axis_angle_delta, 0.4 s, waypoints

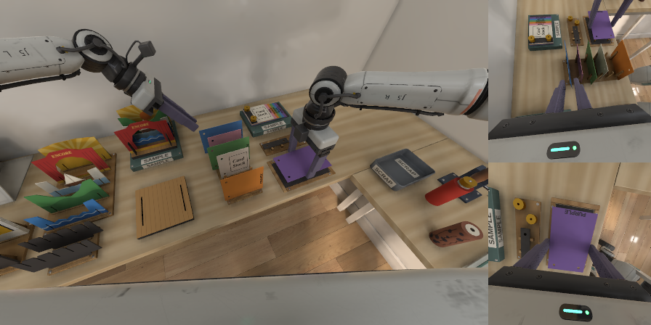R 475 -200 47, 2 -5 -100, -94 -33 0, 100. L 564 138 137, 7 -58 -81, -94 -31 14, 22. Base. Head -2 54. Camera 144 -3 503, 59 -2 -81, -4 -100 0

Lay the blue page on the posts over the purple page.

right position: 0.0 -0.1 -0.6; rotation: 0.54 -0.80 0.24 0.3; gripper: 9.6
left position: 0.0 -0.1 -0.1; rotation: 0.87 0.47 0.15 0.2
